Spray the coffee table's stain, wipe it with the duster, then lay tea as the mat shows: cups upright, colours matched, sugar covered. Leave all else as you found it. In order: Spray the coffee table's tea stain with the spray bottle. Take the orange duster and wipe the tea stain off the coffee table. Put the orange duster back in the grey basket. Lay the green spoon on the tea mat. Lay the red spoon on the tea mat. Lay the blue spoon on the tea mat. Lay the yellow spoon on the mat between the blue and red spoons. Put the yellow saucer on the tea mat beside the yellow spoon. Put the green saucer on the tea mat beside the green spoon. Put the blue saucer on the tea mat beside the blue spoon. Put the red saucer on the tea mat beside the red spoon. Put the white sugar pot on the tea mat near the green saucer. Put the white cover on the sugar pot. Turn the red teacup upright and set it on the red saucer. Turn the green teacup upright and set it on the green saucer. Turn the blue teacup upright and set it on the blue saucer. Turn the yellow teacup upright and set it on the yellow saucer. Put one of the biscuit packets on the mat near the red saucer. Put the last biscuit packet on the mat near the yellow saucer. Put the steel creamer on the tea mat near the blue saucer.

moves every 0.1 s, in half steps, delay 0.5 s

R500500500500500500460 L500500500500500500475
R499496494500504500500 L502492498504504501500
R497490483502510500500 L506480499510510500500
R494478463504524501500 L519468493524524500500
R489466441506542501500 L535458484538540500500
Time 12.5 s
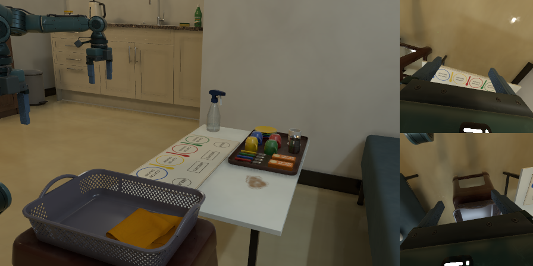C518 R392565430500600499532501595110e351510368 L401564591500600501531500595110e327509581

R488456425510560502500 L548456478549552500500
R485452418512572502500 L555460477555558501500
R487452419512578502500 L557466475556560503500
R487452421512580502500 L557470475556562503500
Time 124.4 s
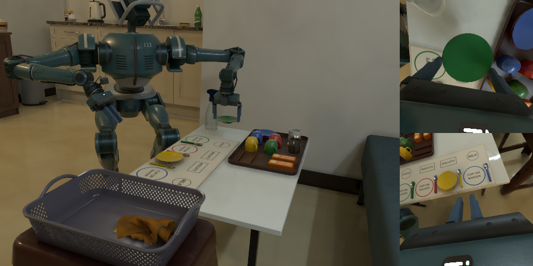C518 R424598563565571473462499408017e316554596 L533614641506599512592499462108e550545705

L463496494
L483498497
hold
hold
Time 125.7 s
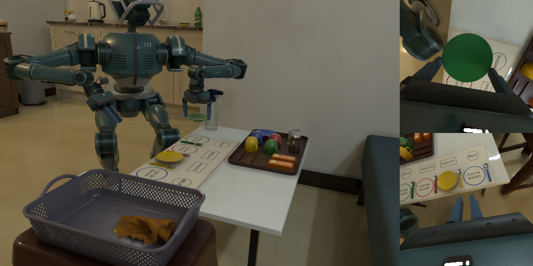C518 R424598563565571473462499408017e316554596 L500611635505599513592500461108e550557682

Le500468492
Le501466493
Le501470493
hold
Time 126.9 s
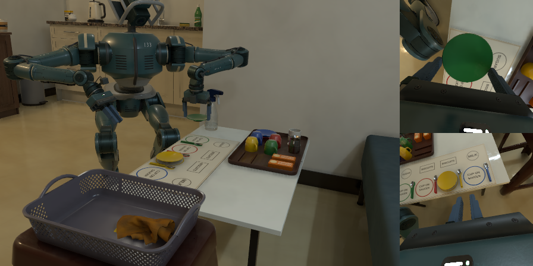C518 R424598563565571473462499408017e316554596 L500611635505599513592500461108e551542678

L500558500e496516484
L500548500e496516487
L500538500e499514493
L501528501e497506492
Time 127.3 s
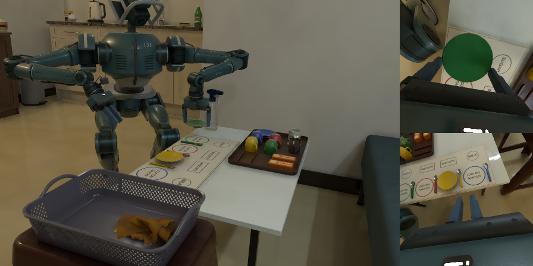C518 R424598563565571473462499408017e316554596 L500620635505599513592500461108e551545677

L503516500e499504496
L501508499500498500510
L500504500
hold
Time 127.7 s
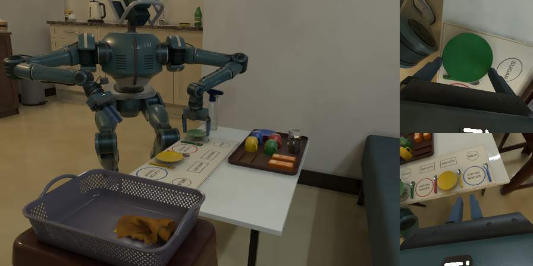C518 R424598563565571473462499408017e316554596 L500632635505599513592500461108e550549674

hold
hold
hold
L494492489
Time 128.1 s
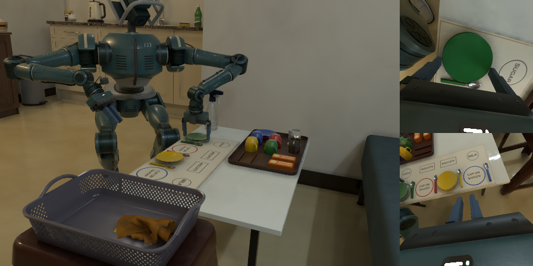C518 R424598563565571473462499408017e316554596 L500635635505599513593500462110e550550673

L494482480500502500500
L514466483499510499500
L542454494500520497500
L572454513501534499500
L592462530503542497500
L600468538501548496500
L596474537501550496500
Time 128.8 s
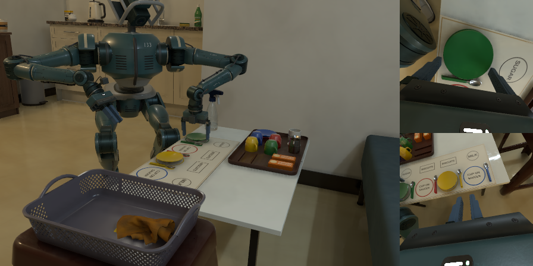C518 R424598563565571473462499408017e316554596 L499634633505599513592500462110e549550671

L592478535501550496500
L590482534503550494500
L590484534503550494500
L589488533503550494500
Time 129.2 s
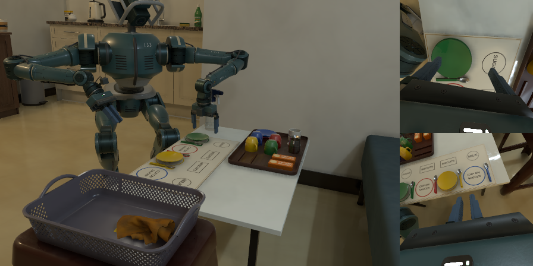C518 R424598563565571473462499408017e316554596 L513625635509599512582499442110e552545685

L590492534501550496500
L593494534503552497500e472504565
L598500533501550496500e476506555
L600508533501548496500e479502544
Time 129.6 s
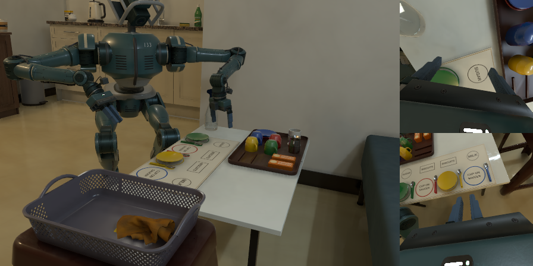C518 R424598563565571473462499408017e316554596 L533619642516598508556498417110e550544705

L592520530503542494500e486502525
L578528521501534496500
L552530510500522497500
L530524504501514499500
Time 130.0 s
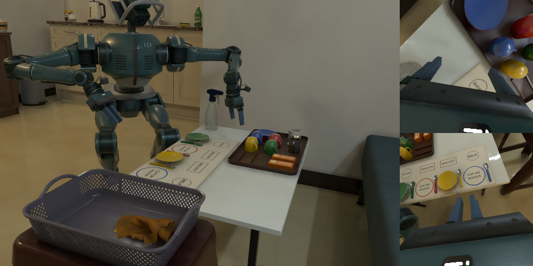C518 R424598563565571473462499408017e316554596 L550618649521598504527498404110e545544720

L511512500
L503504497
hold
L500500500
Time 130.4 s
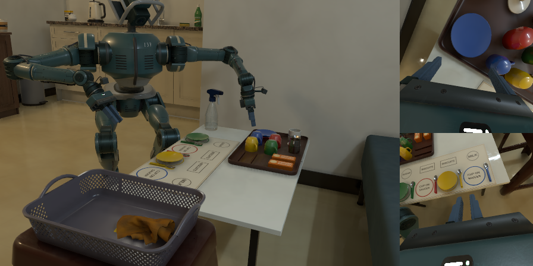C518 R424597563565571473462499408017e316554596 L570620655524597498495499400110e542545727

hold
hold
hold
L503510500
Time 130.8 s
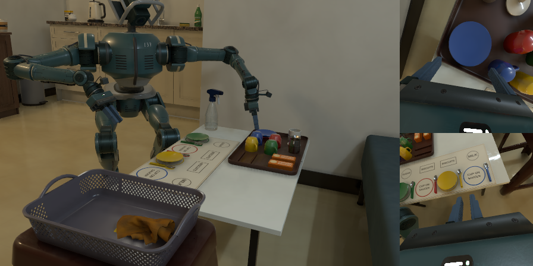C518 R424598563565571473462499408017e316554596 L576624656524597497486500401110e543544725

L507520499
L514532497
L523538497
L530532496
L530518496
L524508496
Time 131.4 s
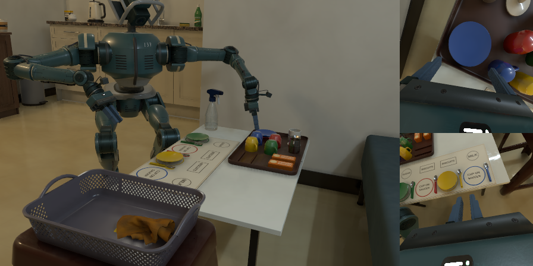C518 R424598563565571473462499408017e316554596 L576625656524597497486500401110e543544725

L516504499499498499487
L508504500
L504502501500500500500
hold
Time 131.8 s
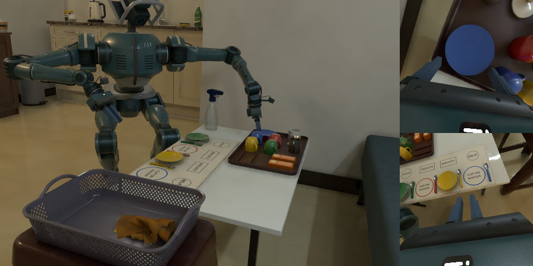C518 R424598563565571473462499408017e316554596 L580632655524597497486500401110e545544720

hold
L500502500
hold
hold
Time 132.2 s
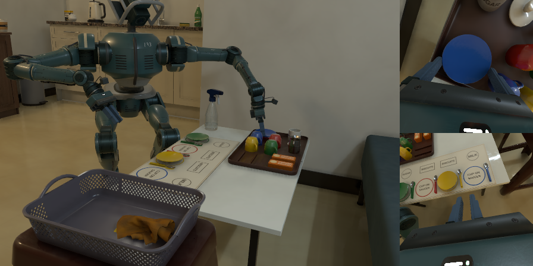C518 R424597563565571473462499408017e316554596 L584632654525597496487499401104e546544718

hold
hold
L500500500500500500513
hold
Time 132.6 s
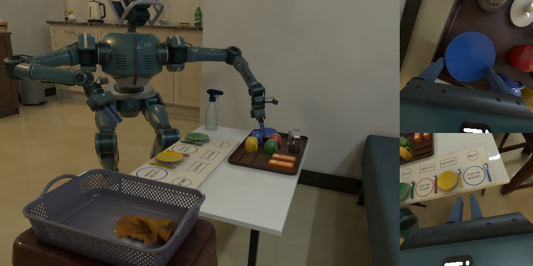C518 R424598563565571473462499408017e316554596 L584633654524597496486499401097e546544718

hold
hold
hold
L493492501
L483482503
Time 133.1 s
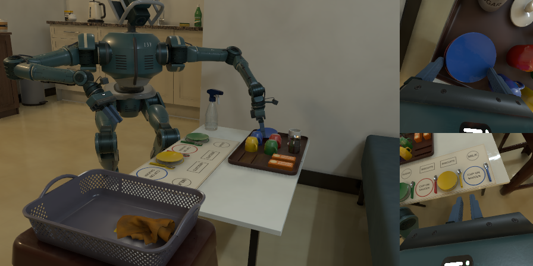C518 R424598563565571473462499408017e316554596 L584633655524597496486499401107e546544718

L473470504
L466464503
L469466503
L477476503
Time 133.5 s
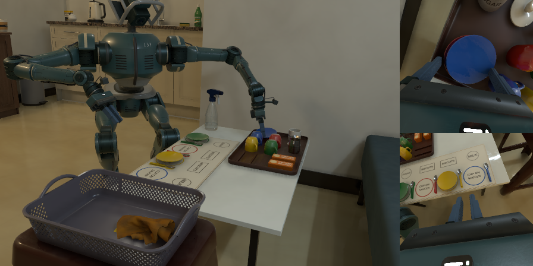C518 R424598563565571473462499408017e316554596 L584633654524597496486499401110e546544718

L489488503
hold
hold
hold
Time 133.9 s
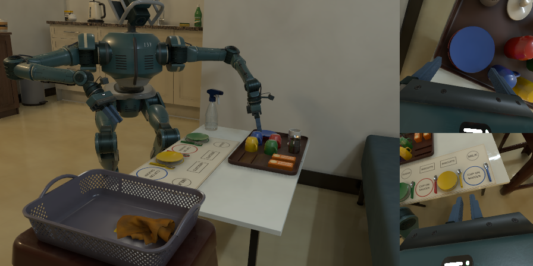C518 R424597563565571473462499408017e316554596 L578627655524597496486499401110e544544723

hold
L501506499500504500500
L504514499501510501500
L508524500501520501500e500506497
L511528500500526500500
L517528497500530500500
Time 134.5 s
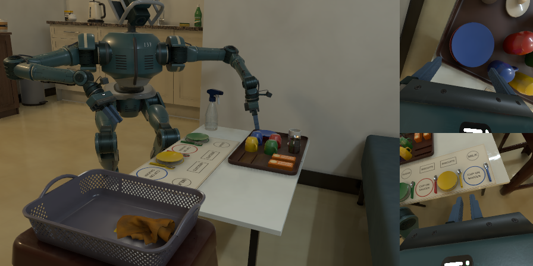C518 R424598563565571473462499408017e316554596 L576624656524597496486499401110e543544725

L520528497500528500500
L524522493500518500500
L525512492
L520506492
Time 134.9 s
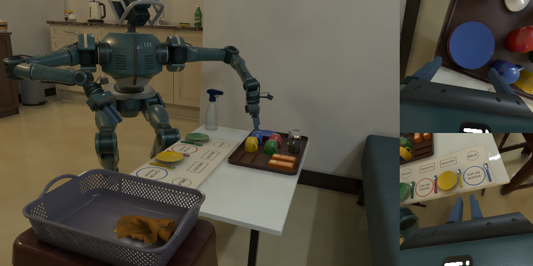C518 R424598563565571473462499408017e316554596 L577627655523597495479500402110e543544724

L513504496500498500487
L508502497
L504502499
hold
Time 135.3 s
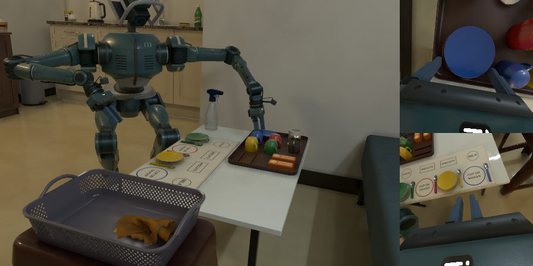C518 R424597563565571473462499408017e316554596 L582633654522597491461500408110e545544722

hold
L500488500
L499470499500502500500
L492440492500506500500
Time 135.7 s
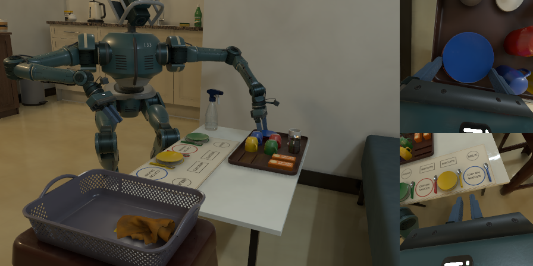C518 R424597563565571473462499408017e316554596 L585634653522597491462500408107e546544719

L480416483500510500500
L459410462500516500500
L436418442500518500500
L419438425500522500500
L410458418500524500500
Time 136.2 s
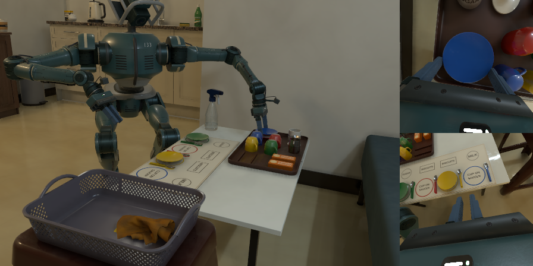C518 R424598563565571473462499408017e316554596 L584631653522597491461500408107e545544720

L405474414501524501500
L404484412501526501500
L404492412500528500500
L403498414499528501500e520494412
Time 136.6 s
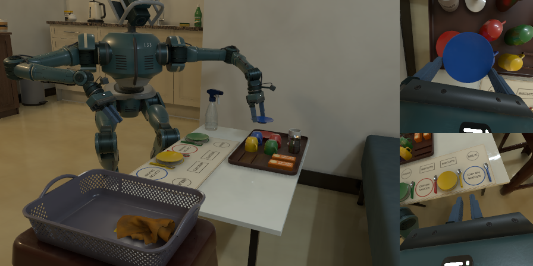C518 R424598563565571473462499408017e316554596 L574612644521597488450500413107e544544723

Re501496499 L403502414499528501500e514488401
L404506412500528500500
L404508412500530500500
L401512412499530501500
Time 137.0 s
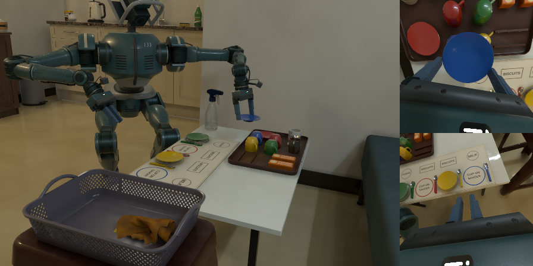C518 R424598563565571473462499408017e316554596 L554606626518597485435501424107e549543711

L404516412499530501500
L405518414500530500500
L404520415500530500500e462502391
L404522415497528500500e455504392
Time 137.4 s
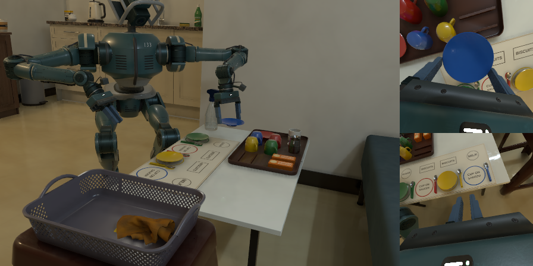C518 R424598563565571473462499408017e316553596 L536607610515597482422501437107e552541690

L404524412497528500500e444508395
L405526416500528500500
L404528415500528500500
L405530416499526501500
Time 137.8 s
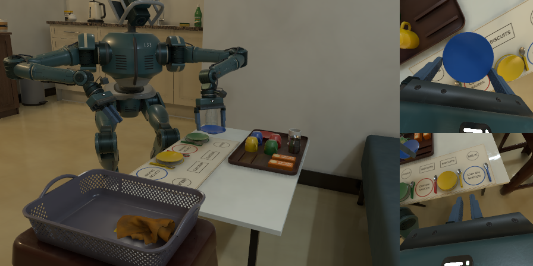C518 R424598563565571473462499408017e316553596 L513611589510597480409501458107e548542665

L408530416499524501500
L408534416497524500500
L411538419497522500500
L415540424499518501500e394530445
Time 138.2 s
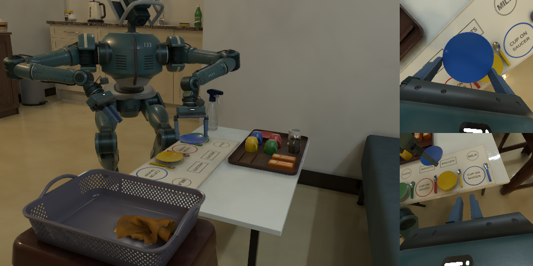C518 R424597563565571473462499408017e316553596 L492616571506597478402501478107e537543643

L434540439499514501500
L453540456499510499500
L479536476
L496530490
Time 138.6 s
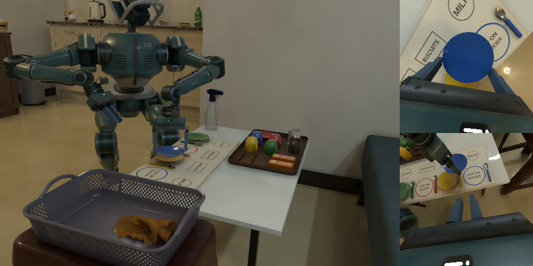C518 R424598563565571473462499408017e316553596 L474623556502597477400500494107e518550626

L504522499
L503514500499500501510
hold
L500502500500500500500
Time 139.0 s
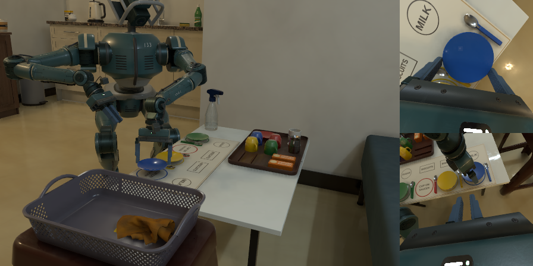C518 R424598563565571473462499408017e316553596 L459632542499597477400500505107e498557617

hold
hold
hold
hold
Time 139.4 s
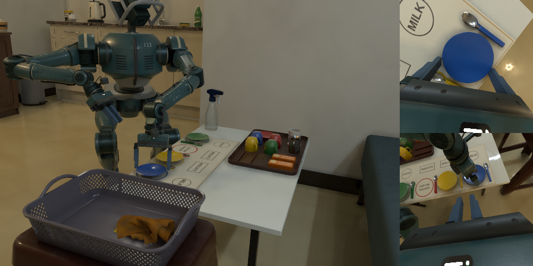C518 R424597563565571473462499408017e316553596 L459636541499597477400500505110e495560617

hold
L503492511
L506482525
L515468547500496500500
L527458567501490501500
L551456582504484501500
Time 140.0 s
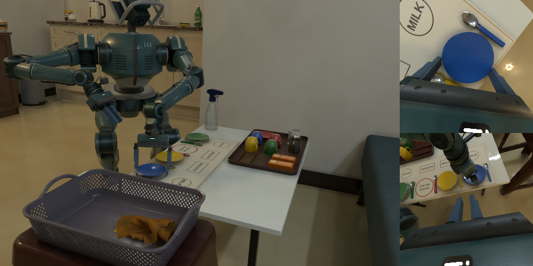C518 R424598563565571473462499408017e316553596 L459636541499597477400500505110e495560617

L569462592504480501500e599462554
L579468596504478501500e599462565
L582472596506476503500
L583476595506474503500
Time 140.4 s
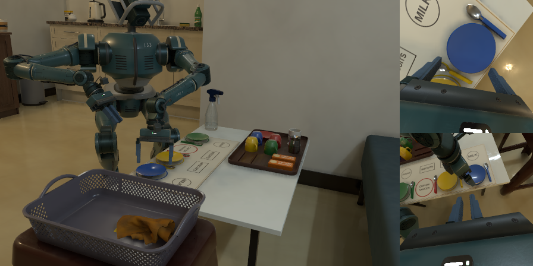C518 R424598563565571473462499408017e316553596 L460633547499597476400500505110e502557618

L586474595506472503500
L586478595506472503500
L589480595506470503500
L589482592507470501500e555482606
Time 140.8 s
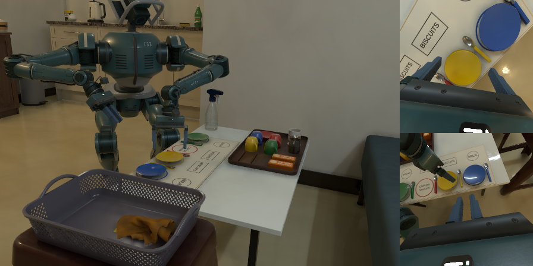C518 R424598563565571473462499408017e316553596 L475624568501598478401499489110e523549629

L592484592508468503500e545484610
L592486592507468504500e537492619
L592488592506468503500e527496623
L590488591506468503500
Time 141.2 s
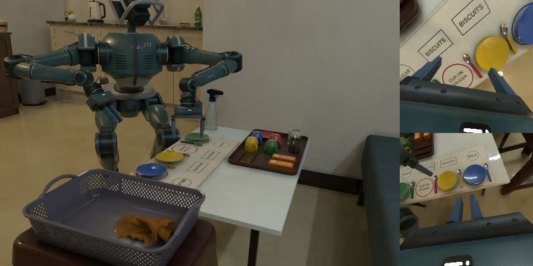C518 R424598563565571473462499408017e316553596 L491619585503598481404497472110e540546648

L593490591506468503500
L593494588506470503500
L593496588506470503500
L595498586506470503500
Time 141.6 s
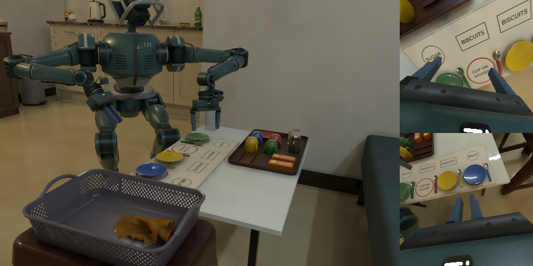C518 R424598563565571473462499408017e316553596 L512615607504599486414496448110e550543672

L596502585504470501500
L596508582504472501500e472506576
L599512582504474501500e472510565
L599520574504476501500e479506547
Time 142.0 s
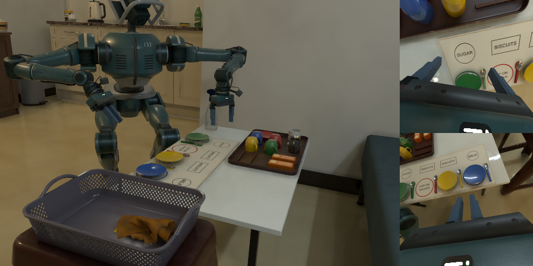C518 R424598563565571473462499408017e316553596 L532613625504599491428497430110e551543698

L597530567504478501500e486502528
L585542551504482501500
L571546534503486500500
L549540516503490500500
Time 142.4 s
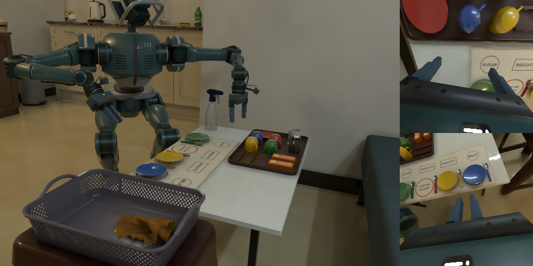C518 R424598563565571473462499408017e316553596 L552614643504600495445498416110e546543718

L525528503
L510514499
hold
hold
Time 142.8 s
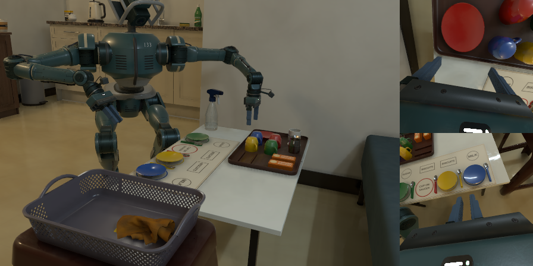C518 R424597563565571473462499408017e316553596 L572621656503600498458499409110e543544725

hold
L500500500
L500500500500498500500
hold
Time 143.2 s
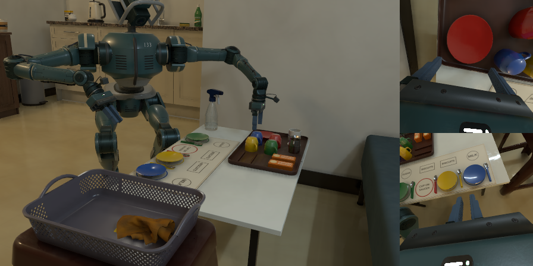C518 R424598563565571473462499408017e316553596 L577626657503600499461500408110e545544721

hold
L503510497500496500500
L507520496500490500500
L513530493500482500500
L520536489499476499500
L527530487499482499500
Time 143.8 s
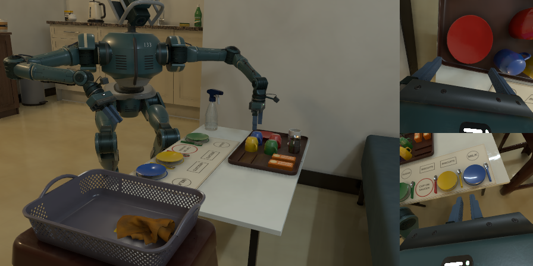C518 R424598563565571473462499408017e316553596 L577626657503600499462500408110e545544721

L530520490500490500500
L525510494500496500500
L517506497
L508502497
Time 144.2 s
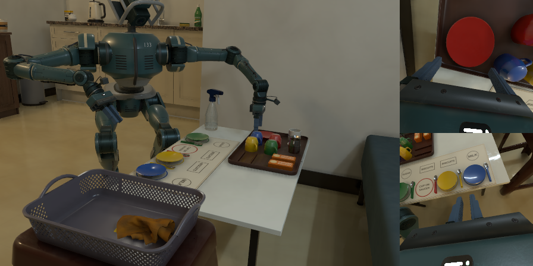C518 R424597563565571473462499408017e316553596 L578630656503600499469500405110e546544719

hold
L500500500
L499500501500500500487
L501500501
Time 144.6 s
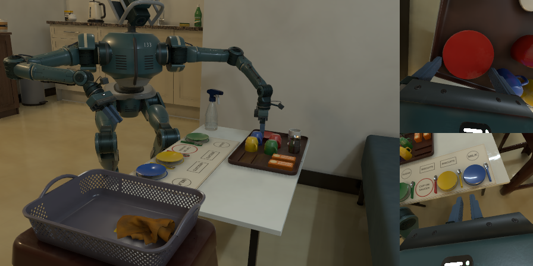C518 R424598563565571473462499408017e316553596 L583635654503600499477500403110e548544712

hold
hold
hold
hold
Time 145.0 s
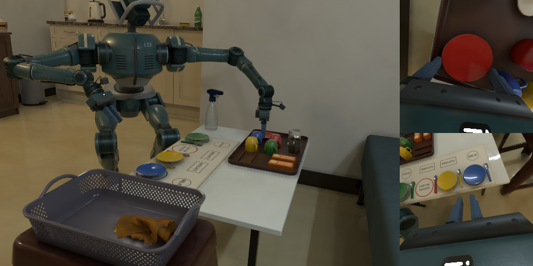C518 R424598563565571473462499408017e316553596 L585635654503600499478500403110e549544711

L500486500
L499468499
L497436497500498500500
L487412493500494500500
L456412479500486500500
L425426462500478500500
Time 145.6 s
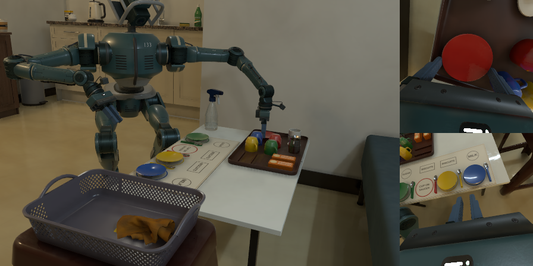C518 R424598563565571473462499408017e316553596 L585635654503600499478500403107e549544711

L401450449501472501500
L390472443501470501500
L384490440501466501500
L383500439499464501500
